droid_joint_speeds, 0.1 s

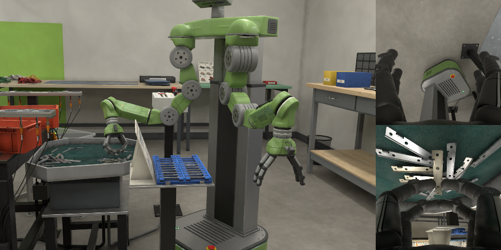R joints 40 -19 46 78 144 153 -81, 385 -309 40, 11 46 -88, -97 24 0, 6, tips 19 -11 131, 18 12 130, -18 7 130, -18 -4 130. L joints 64 -26 78 59 58 -145 140, 245 540 114, 0 0 -100, 83 -56 0, 126, tips 18 74 147, 18 -74 147, -18 -74 147, -18 74 147. Torso joints 534. Base. Camera 1234 1228 514, -63 -75 -18, -77 64 2

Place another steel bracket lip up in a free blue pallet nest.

[-0.26, 0.14, -0.20, 0.33, 0.18, -0.14, 0.86, 1.00, 0.000, 0.000, 0.000, 0.000, 0.000, 0.000, 0.000, 0.000, 0.000, 0.000, 0.000, 0.000, 0.00, 0.00, 0.00, 0.00, 0.00, 0.00, 0.00, 0.00, 0.000, 0.000, 0.000, 0.000, 0.000, 0.000, 0.000, 0.000, 0.000, 0.000, 0.000, 0.000, 0.000, 0.000, 0.000, 0.00]
